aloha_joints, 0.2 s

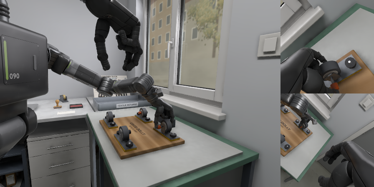R joints -23 133 42 121 112 -43 24, 416 -159 347, 0 0 -100, 82 58 0, 37, tips 15 21 124, 24 72 125, 6 73 125, -10 40 66, -22 39 59. L joints 59 28 -60 89 24 -89 72, 587 177 82, 0 0 -100, -90 -43 0, 47, tips 15 -5 125, 15 -90 126, 6 -44 72, -10 -40 64, -21 -39 58. Torso joints 275. Base. Camera 467 -503 335, 1 99 -15, 100 0 2
[1.031, 0.495, -1.046, 1.545, 0.420, -1.549, 1.258, 0.48, 0.015, -0.005, 0.125, 0.015, -0.090, 0.126, 0.006, -0.044, 0.072, -0.010, -0.040, 0.064, -0.021, -0.039, 0.058, -0.399, 2.317, 0.734, 2.110, 1.954, -0.746, 0.419, 0.38, 0.015, 0.021, 0.124, 0.024, 0.072, 0.125, 0.006, 0.073, 0.125, -0.010, 0.040, 0.066, -0.022, 0.039, 0.059, 0.275, 0.000, 0.000, 0.000]

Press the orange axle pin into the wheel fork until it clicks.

[1.032, 0.493, -1.045, 1.538, 0.421, -1.545, 1.254, 0.00, 0.019, -0.057, 0.113, 0.020, -0.037, 0.112, 0.006, -0.044, 0.069, -0.010, -0.040, 0.061, -0.020, -0.039, 0.055, -0.398, 2.316, 0.734, 2.112, 1.954, -0.746, 0.420, 0.38, 0.014, 0.021, 0.124, 0.024, 0.072, 0.126, 0.006, 0.072, 0.125, -0.010, 0.040, 0.066, -0.021, 0.039, 0.059, 0.275, 0.000, 0.000, 0.000]
